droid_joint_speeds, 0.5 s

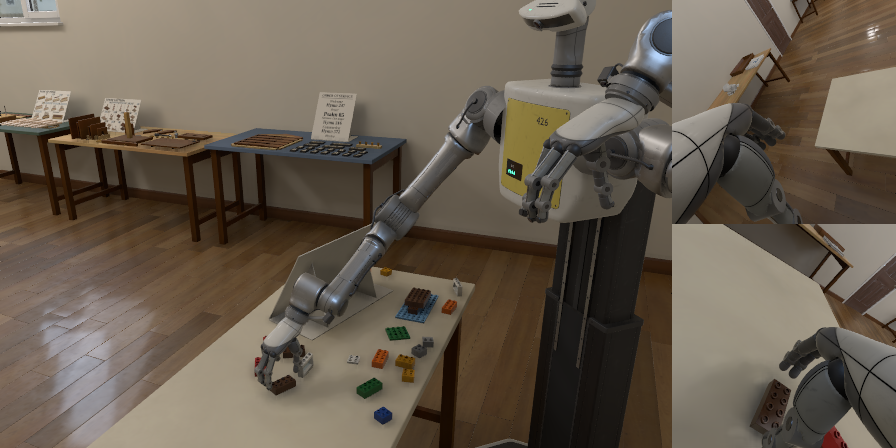R joints 31 22 -51 60 24 -34 27, 692 -170 43, 0 0 -100, 94 35 0, 76, tips 11 5 134, 26 98 136, 7 96 135, -11 43 71. L joints -3 83 49 140 93 -99 44, 403 451 666, 0 0 -100, -100 0 0, 104, tips 9 10 133, 25 -112 135, 6 -113 135, -11 -113 131. Torso joints 903. Base. Camera 940 1059 917, -29 -89 -34, -95 32 -2

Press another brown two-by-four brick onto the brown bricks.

[0.02, -0.07, -0.02, -0.18, 0.02, 0.12, -0.04, 0.56, 0.002, 0.016, 0.000, 0.000, -0.014, 0.000, 0.000, -0.013, 0.000, 0.000, 0.000, 0.000, 0.00, 0.00, 0.00, 0.00, 0.00, 0.00, 0.00, 0.00, 0.000, 0.000, 0.000, 0.000, 0.000, 0.000, 0.000, 0.000, 0.000, 0.000, 0.000, 0.000, 0.000, 0.000, 0.000, 0.000]
